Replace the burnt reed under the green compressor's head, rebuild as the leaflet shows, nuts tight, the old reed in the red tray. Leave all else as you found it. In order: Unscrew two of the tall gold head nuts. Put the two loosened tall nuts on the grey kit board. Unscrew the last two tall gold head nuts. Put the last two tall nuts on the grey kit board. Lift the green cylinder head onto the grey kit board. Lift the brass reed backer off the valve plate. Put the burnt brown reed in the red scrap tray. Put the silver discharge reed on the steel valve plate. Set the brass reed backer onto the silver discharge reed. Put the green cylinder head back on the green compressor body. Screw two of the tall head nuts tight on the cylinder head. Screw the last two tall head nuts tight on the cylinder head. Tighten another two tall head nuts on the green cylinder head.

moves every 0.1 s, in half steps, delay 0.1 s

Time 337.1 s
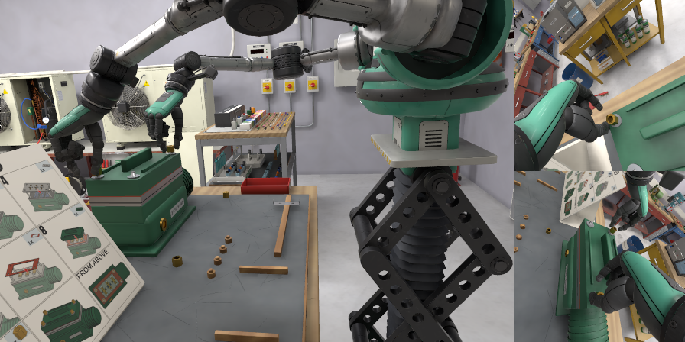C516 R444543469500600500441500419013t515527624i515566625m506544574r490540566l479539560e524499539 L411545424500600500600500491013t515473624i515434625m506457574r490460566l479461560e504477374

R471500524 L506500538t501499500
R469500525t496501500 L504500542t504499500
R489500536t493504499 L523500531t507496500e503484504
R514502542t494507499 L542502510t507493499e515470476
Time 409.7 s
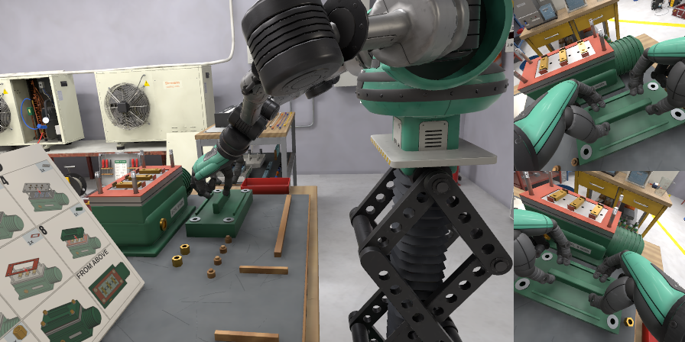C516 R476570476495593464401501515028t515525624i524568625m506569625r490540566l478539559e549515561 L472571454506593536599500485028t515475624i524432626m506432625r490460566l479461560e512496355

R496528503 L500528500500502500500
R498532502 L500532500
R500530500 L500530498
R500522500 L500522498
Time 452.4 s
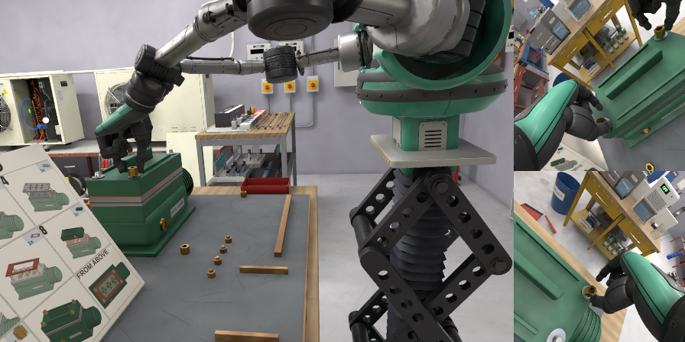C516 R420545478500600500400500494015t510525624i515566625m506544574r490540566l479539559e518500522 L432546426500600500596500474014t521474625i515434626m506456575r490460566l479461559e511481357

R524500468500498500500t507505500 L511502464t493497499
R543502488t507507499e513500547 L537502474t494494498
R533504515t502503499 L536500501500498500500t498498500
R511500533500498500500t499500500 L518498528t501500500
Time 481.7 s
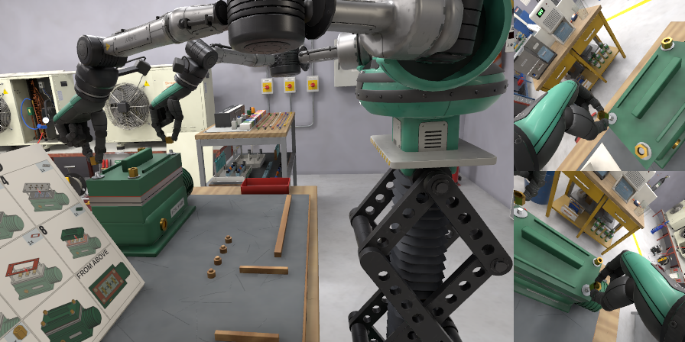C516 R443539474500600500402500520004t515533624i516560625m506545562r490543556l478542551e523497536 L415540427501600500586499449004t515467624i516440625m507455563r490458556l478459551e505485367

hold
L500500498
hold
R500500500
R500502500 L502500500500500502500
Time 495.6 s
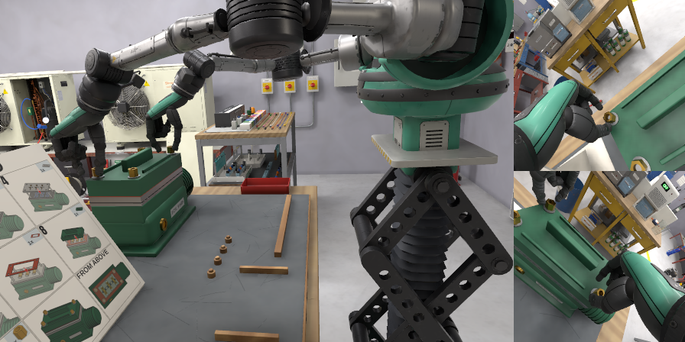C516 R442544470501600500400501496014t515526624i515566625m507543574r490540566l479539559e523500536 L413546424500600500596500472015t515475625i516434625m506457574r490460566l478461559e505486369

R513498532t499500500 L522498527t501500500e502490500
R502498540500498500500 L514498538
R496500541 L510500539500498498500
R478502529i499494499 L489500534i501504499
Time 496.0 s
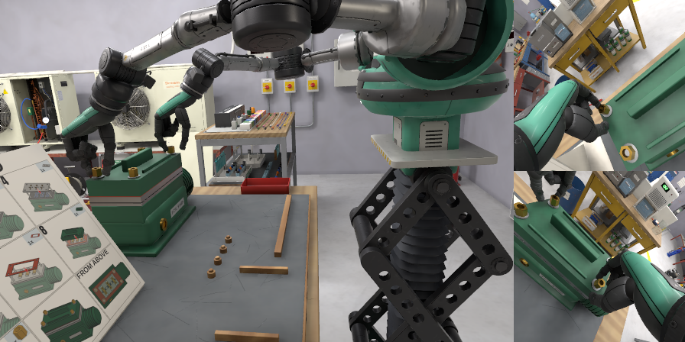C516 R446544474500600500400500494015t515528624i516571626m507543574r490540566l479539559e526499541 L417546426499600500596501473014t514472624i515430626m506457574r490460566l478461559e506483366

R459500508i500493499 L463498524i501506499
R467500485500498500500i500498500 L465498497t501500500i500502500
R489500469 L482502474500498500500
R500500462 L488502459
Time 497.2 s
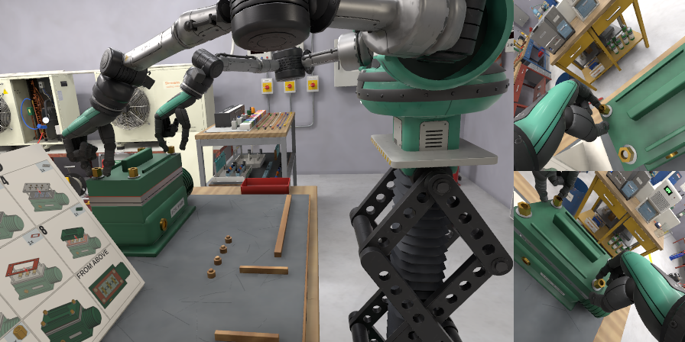C516 R446544473500600499400500491013t515528625i516569626m507543574r490540566l479539559e526500542 L417546425499600500597501476013t514472624i515432626m506457574r490460566l478461559e506483366

R458498506i500494499 L463498522i501505499
R469498482500498500500i500498500 L465498497500498500500
R491500469500498500500 L484502472i500501500
R502500461i500501500 L490500459500498500500i499500500
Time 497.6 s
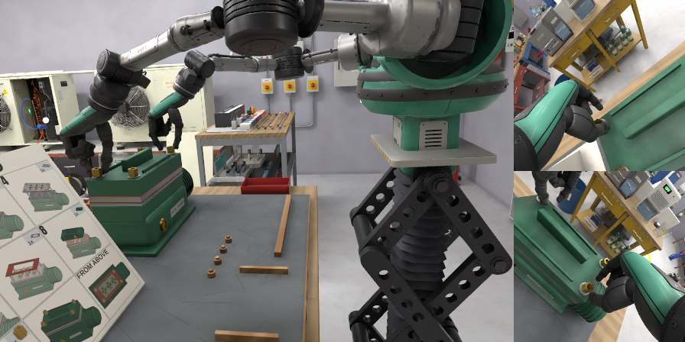C516 R440545477501600500400501491012t515527625i515566625m507543574r490540566l479539559e525499539 L413546431500600500597500476013t516473624i516434625m506457574r490460566l478461559e503485373

R504500459 L490500457t495499500
R524500472500498500500t506504500 L513500462498498500500t492496500
R543500492t505505499 L537502474500498500500t492493499
R533500515500498500500t502502500 L537502503500498500500t498496499
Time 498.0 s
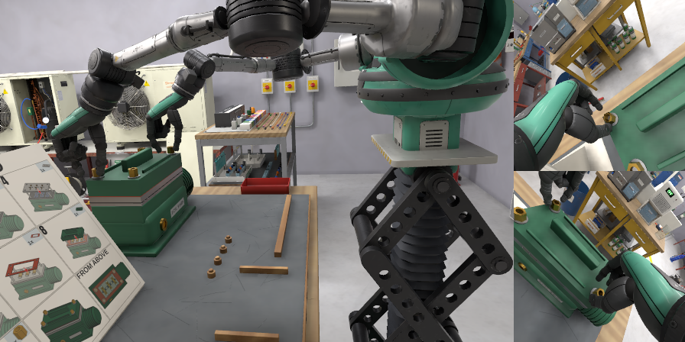C516 R442545470501600500401501490014t514526625i515566625m507543574r490540566l479539559e524500537 L413546424500600500597500478015t515475625i515434625m506457574r490460566l478461559e505485369

R509498531t499500500 L518496528t501500500e499492504
R498500541e511494523 L512496541e493490519
R496502541500500500500i499499500 L510500539500498500500e493490519
R476502530i499495499 L487500532i501504499
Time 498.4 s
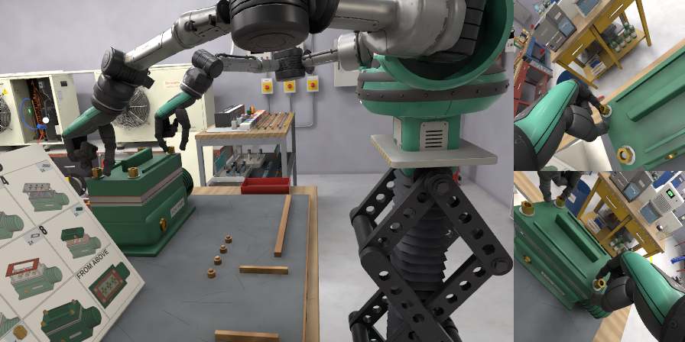C516 R445545474500600500401500488014t515528625i516571626m507543574r490540566l479539559e526500542 L417546426500600500598500479014t514472624i514430626m506457574r490460566l478461559e506483367

R458498506500498500500i500494499 L461498522i501506499
R469500482 L465500495i500502500
R491500469500498500500i500499500 L484502472500498500500
R502500461i500501500 L490500459
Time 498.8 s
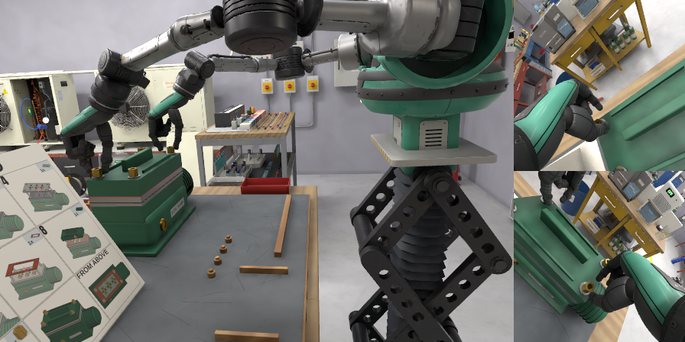C516 R440545477501600500401501488012t515527625i515566625m507543574r490540566l479539559e525499540 L413546431500600500598500479013t515473625i515434625m506457574r490460566l478461559e503484374

R506498459500498500500t504501500i500501500 L492500457
R526498472 L512500462500498500500t492496499
R543500492t505505499 L538500472t493493498
R539502502t501502499 L539502488t498497499
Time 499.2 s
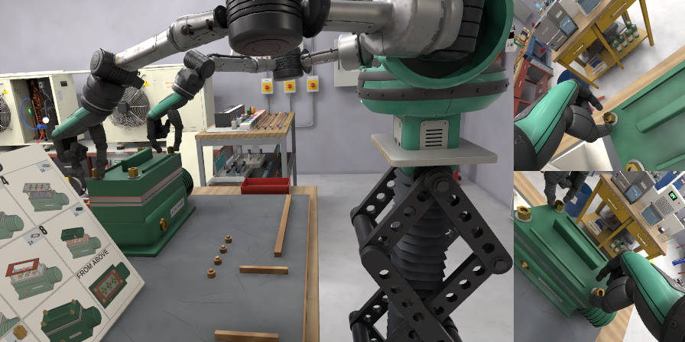C516 R442545470501600500401501486014t515526625i515566625m507543574r490540566l479539559e524500537 L413546424500600500598500481015t515475625i515434626m506457574r490460566l478461559e505485369

Lt501500500
R505498503t499499500 L505498503
hold
Lt501500500
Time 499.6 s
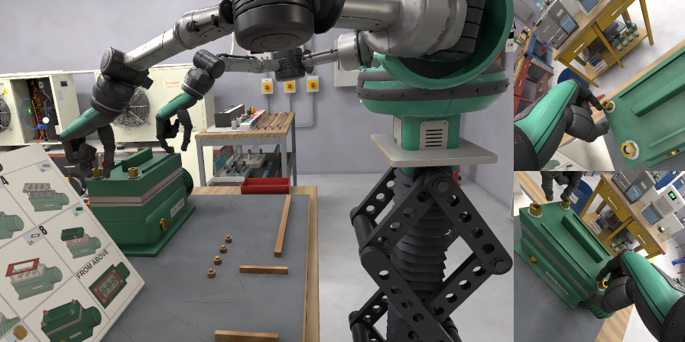C516 R447545471500600500401500487012t516528624i515566625m507543574r490540566l479539559e526500540 L418546422500600500598500481012t514472624i515434626m506457574r490460566l478461559e507484364

L500500498
hold
hold
R500498500
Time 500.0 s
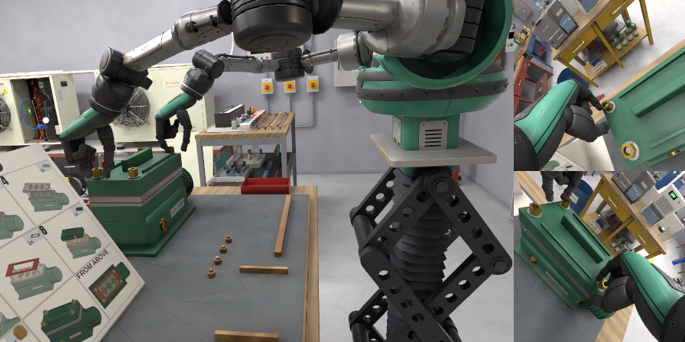C516 R447545470501600500401501487013t516527624i515566625m507543574r490540566l479539559e526500540 L417547423500600500598500481012t515472624i515434626m506457574r490460566l478461559e507484364

hold
hold
hold
R494500513500498500500 L498500514
R490500528 L498500531500498500500e489494524
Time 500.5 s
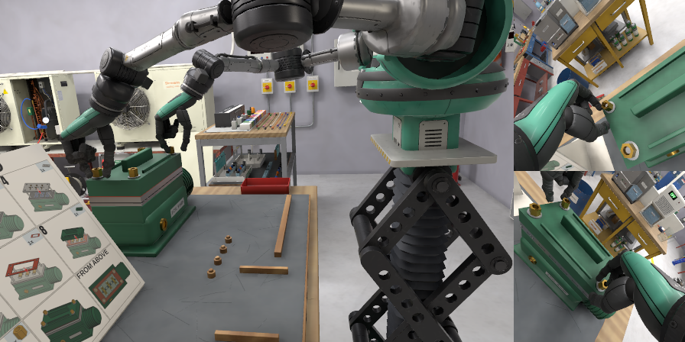C516 R447545470501600500401501487013t516527624i515566625m507543574r490540566l479539559e526500540 L418546423500600500598500481012t515472624i515434626m506457574r490460566l478461559e507484364

R494500539e511496523 L506500540e491490524
R496500541 L508498539i500501500
R476500530500500500500 L487496534500500500500i501503499
R458502506500498500500i500495499 L463498522i501505499
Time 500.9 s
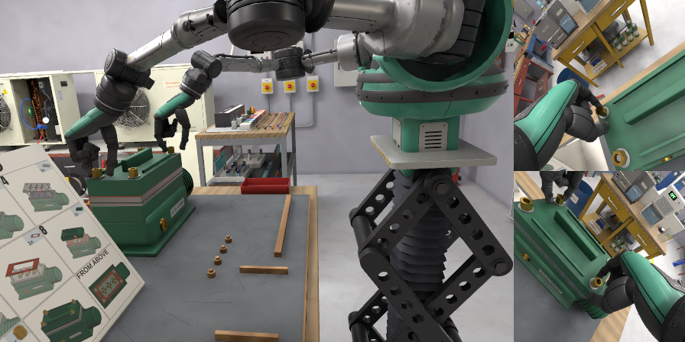C516 R445545476501600500401501485015t516527624i515570626m507543574r490540566l479539559e527500543 L417547428500600500598500482014t515472624i514430626m506457574r490460566l478461559e505483368

R469500482 L465498495500498502500i500502499
R493498467i500499500 L483502470
R504498459500498502500 L492502459500498500500i500499500
R508498456 L494500456t495499500
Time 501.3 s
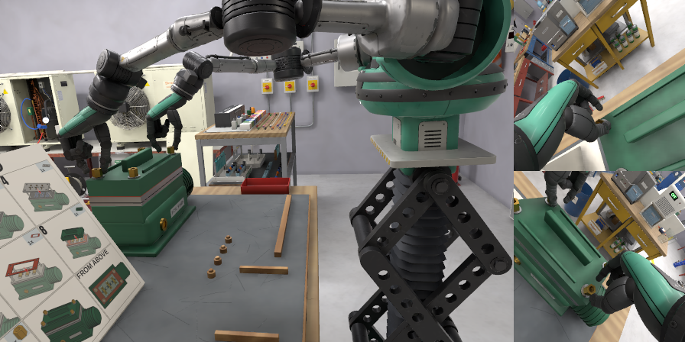C516 R440545475501600500401501485014t512525624i515566625m507543574r490540566l479539559e525500539 L412546430500600500598500483013t519473624i515434625m506457574r490460566l478461559e503485373

R524500474t505505500 L514502461498498500500t491497500
R542502496t504506500e514496528 L539502474500498502500t491493499
R531502520500498498500t501502500 L535500505t498497499
R509498533 L517498530500498500500t501500499
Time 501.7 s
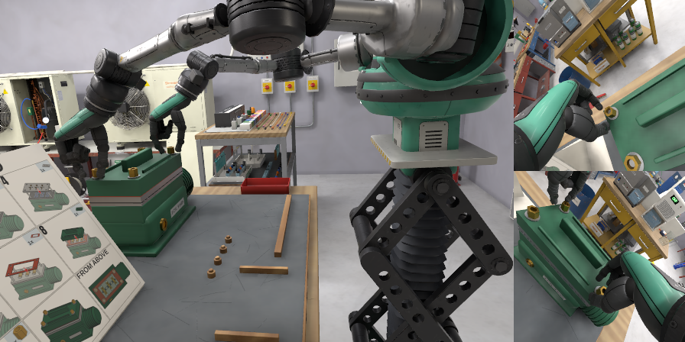C516 R444545470500600500401500483012t516527624i515566625m507543574r490540566l479539559e525500539 L415547423500600500599500484013t514473625i515433625m506457574r490460566l478461559e506484366

R498498539t499499500 L508498541t502501500e491490524
R494500539500500500500t499499500 L508500539i500501500
R474502528502500500500i499496499 L484500531
R458502504i499495499 L460500518500498500500i501506499
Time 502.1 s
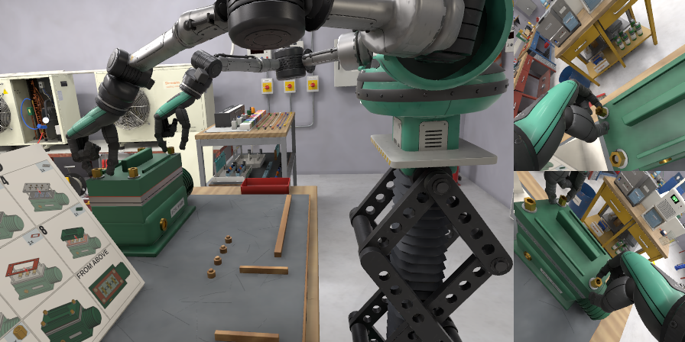C516 R445545476500600500402500482014t516528624i515570626m507543574r490540566l479539559e527500544 L418547428500600500599500485015t514473624i515429626m506457574r490460566l478461559e505482368

R469498480500498500500i500498500 L465498493i500502500
R493498467 L486500472
R506498461 L494500458
R508498458500498502500 L494500456500498500500
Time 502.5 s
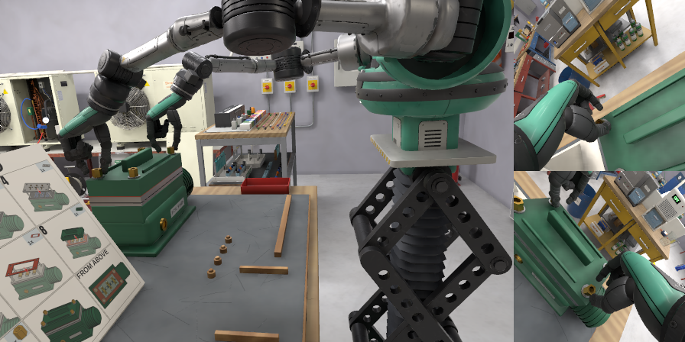C516 R440545475501600500402501481014t512525625i515566626m507543574r490540566l479539559e525500539 L412547430500600500599500486014t519474625i515434625m506457574r490460566l478461559e503484373

R526498474t506505500 L514500461t493496499
R544500496500498500500t504506499 L539500478500498500500t493492499
R531502520t501502500 L535500507t498497500e513482476
R507500533t499500500 L517498530t501499500e496492511
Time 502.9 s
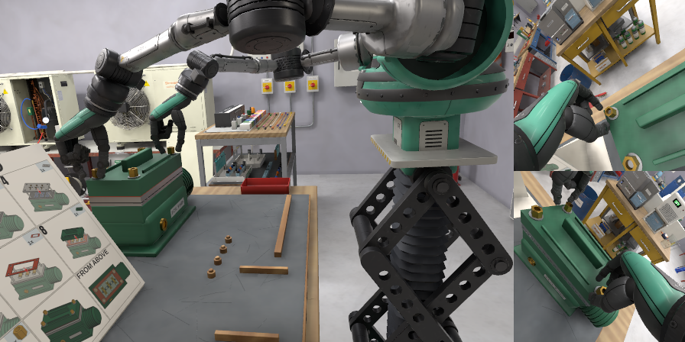C516 R445545470500600500402500480012t516528625i515566626m507543574r490540566l479539559e525500540 L415547423500600500599500487013t514473624i515434626m506457574r490460566l478461559e506484367

R494498539 L506496542498498500500t502501500e491494524
R492500540500498500500i499500500e511490521 L506500540
R470502531e498492500 L483500537
R452500519 L458498520i501505499
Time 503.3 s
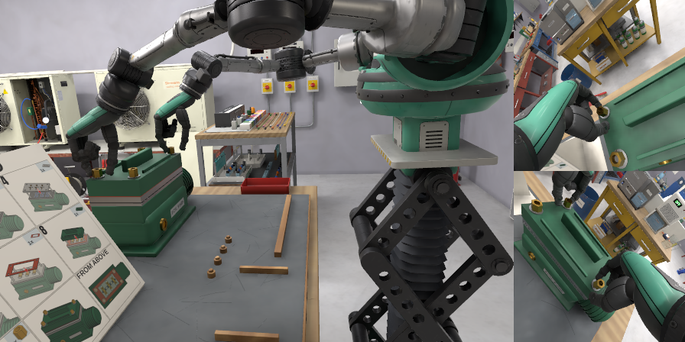C516 R445545474500600499403500478013t515528625i517569626m507543574r490540566l479539559e527500544 L418547428500600500599500489014t515472624i514430626m506457574r490460566l478461559e505482369

R470500486i500498499 L465500499500500500500
R496498470500498500500 L488500471500498500500
R508498458 L495500454i499500500
R510498456 L497498454
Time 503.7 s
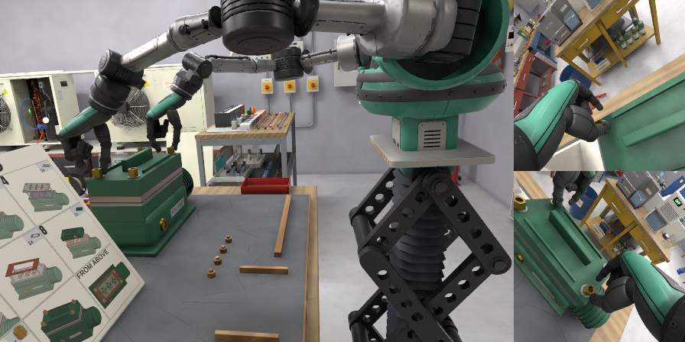C516 R439545476501600500402501478013t512527625i515566625m507543574r490540566l479539559e525500540 L412547430500600500599500489013t518473625i515434625m506457574r490460566l478461559e503484374

R528498472500498500500t507503499 L518500461500498500500t491498500
R543500491t509506499 L538502472t489498500
R522502513t503502499 L524502496500498500500t489496499
R489500522t500500501 L498498527t498499499e493496521
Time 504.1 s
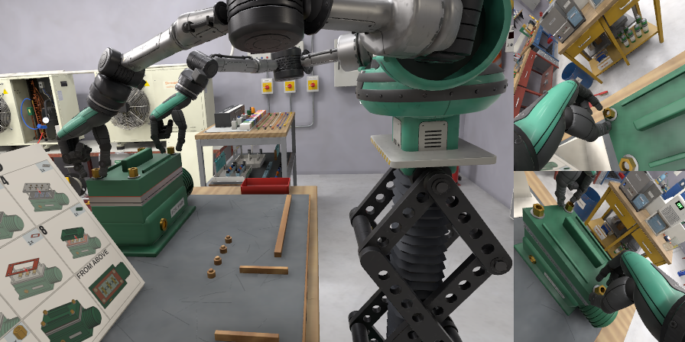C516 R445545471500600500403500477012t516528624i515566625m507543574r490540566l479539559e525500540 L416547423500600500600500490013t516473625i515434625m506457574r490460566l478461559e506484367

R479500523 L486498528500500500500t501500500e490496528
R488500514t498500500
Rt499500500
hold
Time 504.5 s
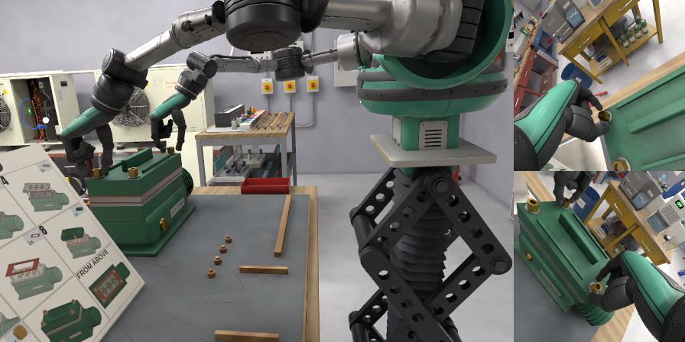C516 R443545474501600500403501477012t516527625i515566625m507543574r490540566l479539559e526500541 L415546427500600500600500490013t514473624i515434625m506457574r490460566l478461559e504483370

hold
L500498500
hold
hold
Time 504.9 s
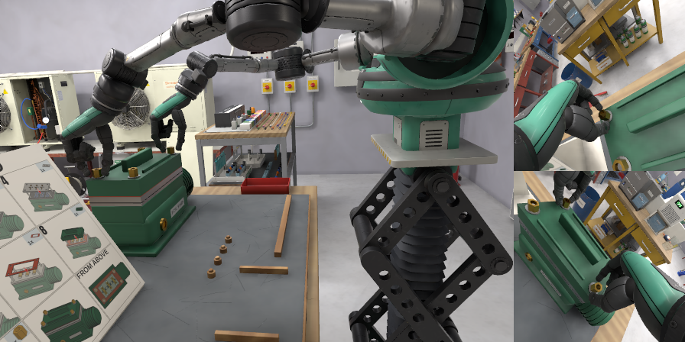C516 R443545473501600500403501477012t515527625i515566625m507543574r490540566l479539559e526500541 L415547427500600500600500490013t515473625i515434625m506457574r490460566l478461559e504483370

R502498500
R502498500
hold
hold
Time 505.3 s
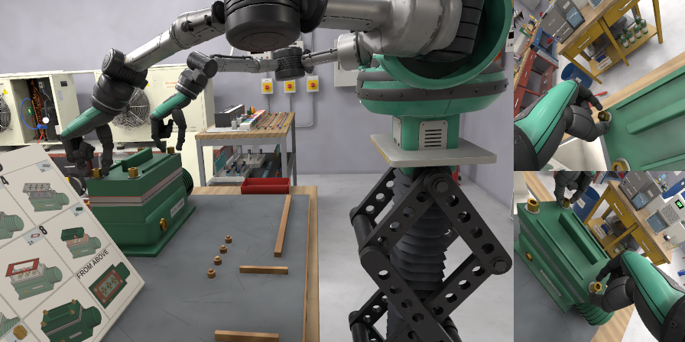C516 R443545474501600500403501477012t515527625i515566625m507543574r490540566l479539559e526500541 L415547427500600500600500490013t515473625i515434625m506457574r490460566l478461559e504483371

R500500500500504500500 L502500500500504500500
R500500500500510500500 L502500500500508500500
R502498500500518502500 L502500500500514500500
R502498500500522502500 L502498502500518500500
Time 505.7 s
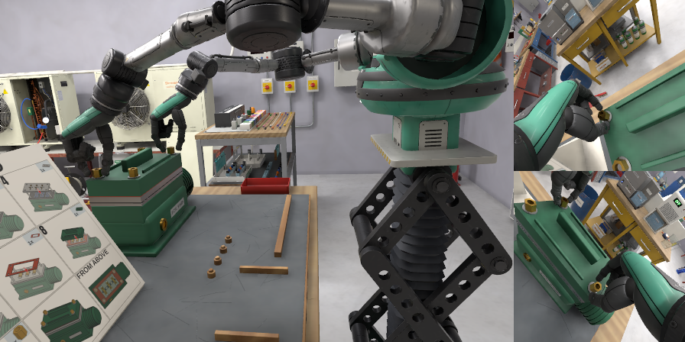C516 R443545474501600500402501480012t515527625i515566625m507543574r490540566l479539559e526500541 L415547427500600500599500488013t515473625i515434625m506457574r490460566l478461559e504483370

R502498500500520500500 L502498500500516500500
R500498500500514500500 L502500500500510500500
R500498502500508500500 L500500500500506500500
hold
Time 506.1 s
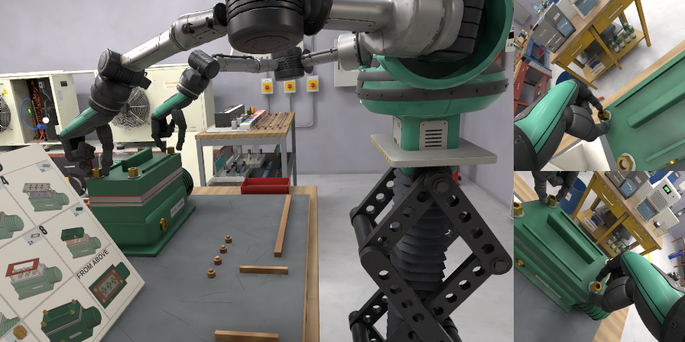C516 R443545474500600500400500493012t515527625i515566625m507543574r490540566l479539559e525500540 L415547427500600500598500478013t515473625i515434625m506457574r490460566l478461559e505484369

hold
R500500500t500504500i500499501 Lt500496500i500503500
Rt500506500i500496501 Lt500494500i501505500
Ri500495500 Li501505500
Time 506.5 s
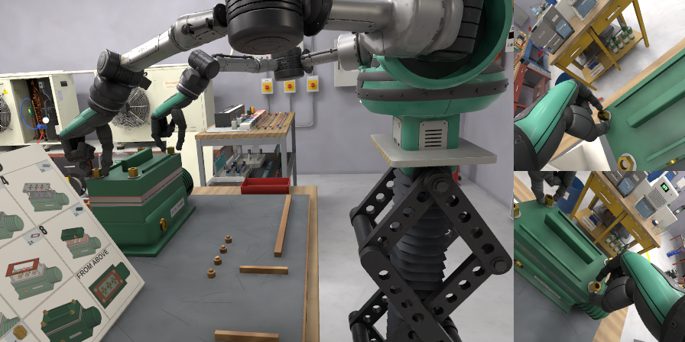C516 R443545474500600500400500495012t515528625i515566625m507543574r490540566l479539559e525500540 L415547427500600500597500477012t515472625i515434625m506457574r490460566l478461559e505484369

Rt500505500i501493500 Lt500495500i501505500
Rt500505500 Lt500499500i500505500
Rt500508497i501491497 Lt501492498i501508498
Rt502523491i504476490m500500498r500500498l500501498 Lt503477491i504522491m500500498r500500498l501500498
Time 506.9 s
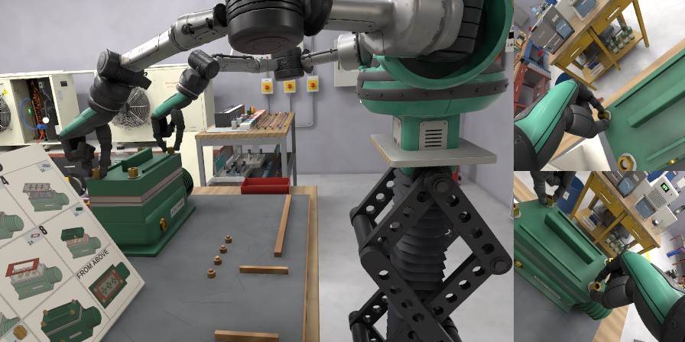C516 R443545474500600500400500495005t515533625i516562627m507543574r490540566l479539559e525500540 L415547427500600500597500477006t515468625i516439626m506457574r490460566l478461559e505484369

Rt504536482i507464480m500500497r500500497l501500497 Lt505463482i507534481m500500497r500500497
Rt505539479i508461477l501501497 Lt505460479i507537478m500500497l501500497
Rt505539479i508461477m500500497r500500497l501501498 Lt505460478i506538477m500500497r500500497
R502498500500502500500m500500497r500500497l501501498 L502498500500502500500i507537478m500500497r500500497l501500498
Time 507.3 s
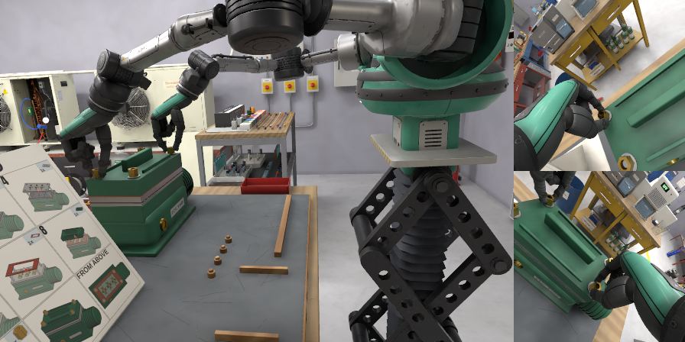C516 R443545474500600500400500495002t515535624i516560625m507544571r490540563l479539557e525500540 L415547427500600500597500477002t515466624i516441625m506457571r490460563l479461557e505484369

R500498500500516500500m500500497l500500498 L500498500500516500500m500500497l500500498
R500498500500530500500m500500497r500500497l500500498 L500498500500530500500m500500497r500500497l500500498
R500498500502538500500e487492478 L500498500500538500500
R500498500502540500500t507539479m500500497r500501497l500501498 L500498502502540500500m500500497r500499497l500499498
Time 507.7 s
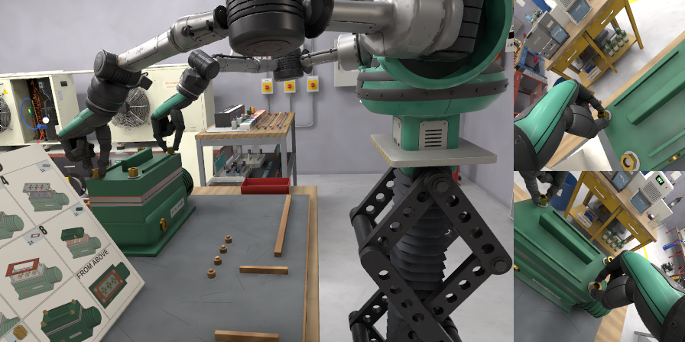C516 R443545474500600499400500505002t514535624i516560625m507544568r490540560l479540554e524500538 L415547427500600500594500467002t516465624i516440625m506457568r490460560l479461555e505485368

R500498502502540500500 L500498502502540500500
R501496504500540500500t510538479m500500497l500501498 L502498502500540500500
R501496504500540502500t512538479r499501498 L503498504500540500500t500461479i508538477m500499498r500499498l500499498e497512508
R503496504500540502500 L503498504500540500500
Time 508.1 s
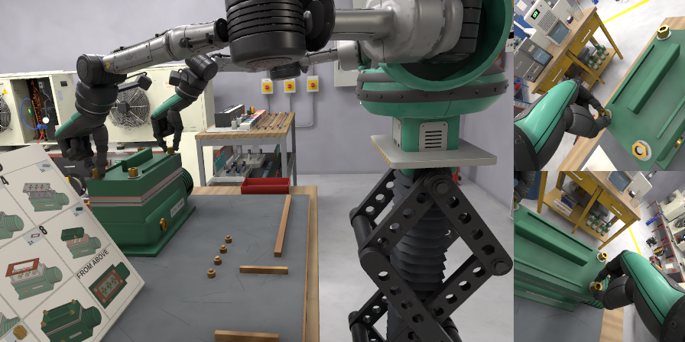C516 R443545473500600500405500532001t510536624i516560625m507544565r490541557l479541552e522499533 L415547427500600500582500443002t521465624i516440625m507456565r490459558l478460553e505490367

R503496504502540500500t514539479m500501499 L503496504500540500500
R503496504502540500500 L503496504500542500500t497462479m500499499r499498499
R503496506500542500500t516539479r500501500 L505496503500542500500
R505496505500538500500 L505496503500538500500
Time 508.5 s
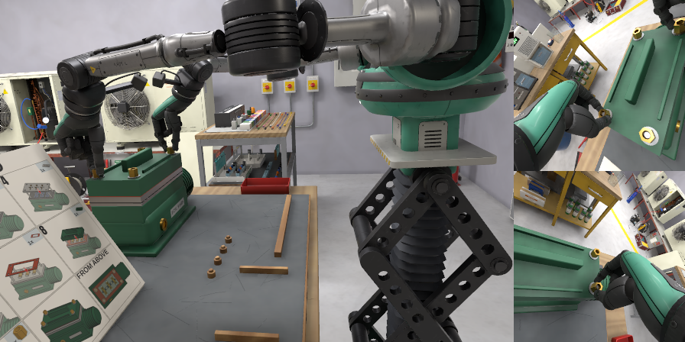C516 R443545473500600500416500554001t508536623i517559625m507544563r490542556l478541551e519499526 L415547427500600500566500425002t522465624i516440625m507455564r490458556l478459551e504493371

R505496505500526500500t519539478i507463478 L505496503500526500500
Lt494462480l500499500
Rt521539478
hold
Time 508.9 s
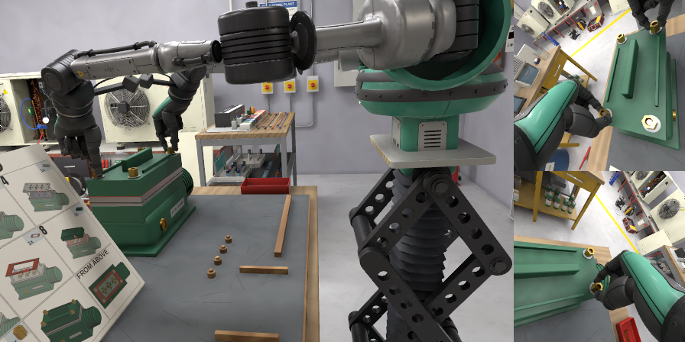C516 R442545473499600500429500571001t506536623i517558625m507545563r490543556l478541551e518500521 L414547427500600501548500412002t523465624i516440625m507455563r489457556l478458551e502495376

R504498501500500500500t522540478i507464479 L504496501500500500500t492462479i508539476
hold
Rt523540477
R505498503 Lt491463480
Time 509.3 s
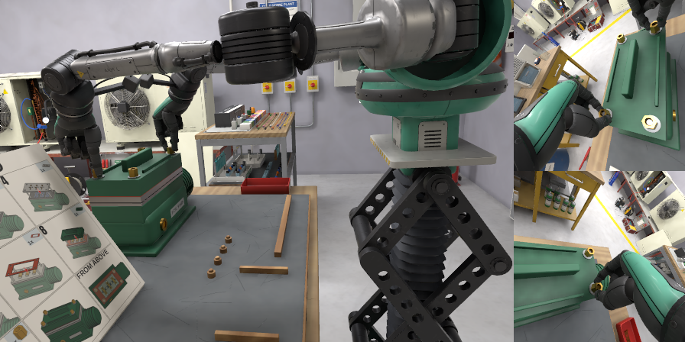C516 R442545473499600500429499571001t506536623i517558625m507545563r490543556l478541551e518500521 L414547427500600501548501412002t522464624i516440625m507455563r489457556l478458551e502495376

R502498502500500500500 L502498502500500500500
hold
hold
Lt490463479i508540475
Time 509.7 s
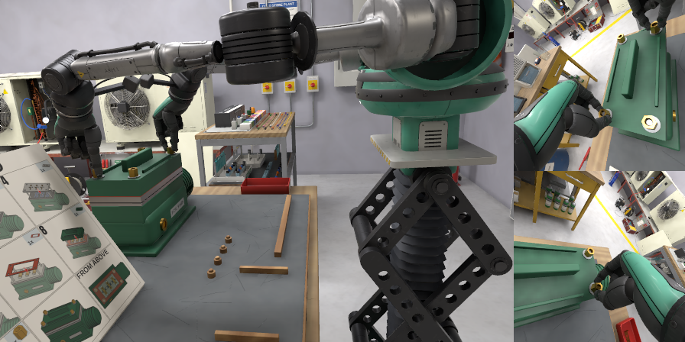C516 R442545473499600500429499570001t507536623i517559625m507545563r490543556l478541551e518500521 L414547427500600501549501413002t522464624i516440625m507455563r489457556l478458551e502495376

Rt521540478i507465480 Lt492464481i508539477
R504496501t512520493i502482493 L504496501t495482493i504520492
R505496503500502498500t500499500i501500500 L505496503498502500500t501500500i500501500
R505496505i500501500 Lt500501500i500499500
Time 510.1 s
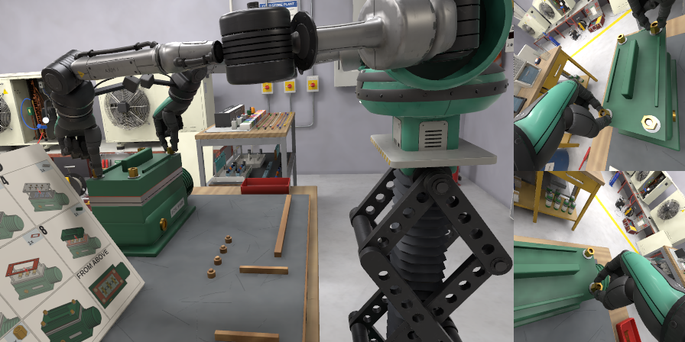C516 R442545473499600500429499570001t507535623i517559625m507545563r490543556l478541551e518500521 L414547427500600501549501413002t522464624i516440625m507455563r489457556l478458551e502495376

Rt501499500i500502500 L507496503t499501500i499498500
R505496503t501499500i499502500 L506498501498500500500t499501499
Rt500497500i499502500 Lt500502499i500498499
Rt504490500i499508499m500499505r500499504l500499503 Lt497509500i500492499m500500503r500501502l500500502
